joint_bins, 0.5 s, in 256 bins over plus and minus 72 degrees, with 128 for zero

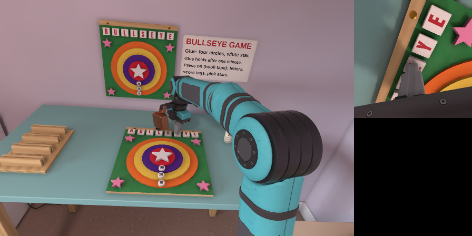R joints -31 11 96 0 73 -111, 660 353 35, 0 0 -100, -61 -79 0, 0. Camera -145 188 600, 84 18 -52, 25 -96 8

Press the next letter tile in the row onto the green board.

125 128 125 128 131 131 0
